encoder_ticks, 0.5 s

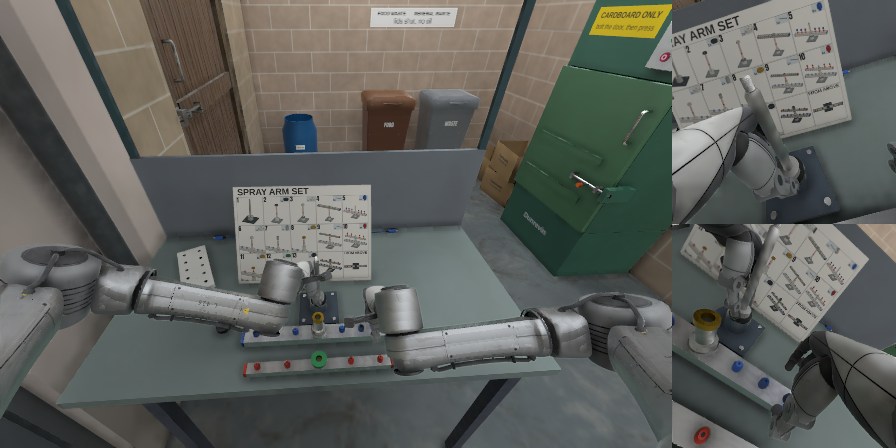R joints 49 47 -81 124 16 -82 95, 548 -119 53, 0 0 -100, 100 -1 0, 36, tips 13 15 126, 16 87 127, 7 47 80, -11 43 71. L joints 68 40 -97 107 21 -60 124, 640 16 66, 4 -32 -95, -99 -14 0, 22, tips 13 -20 135, 17 -69 136, 7 -47 70, -11 -46 63. Torso joints 780. Base. Head -4 37. Camera 143 -6 673, 80 -5 -60, -6 -100 0
2602,2588,1122,3462,2230,1115,3127,36,13,15,126,16,87,127,7,47,80,-11,43,71,2825,2505,948,3271,2286,1369,3458,22,13,-20,135,17,-69,136,7,-47,70,-11,-46,63,780,0,0,2048,2008,2465

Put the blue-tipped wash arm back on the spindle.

2603,2588,1122,3463,2230,1114,3127,36,13,15,126,16,87,128,7,47,79,-11,43,71,2836,2550,945,3303,2294,1381,3452,35,13,-15,134,16,-84,135,7,-47,78,-11,-43,70,780,0,0,2048,2008,2465
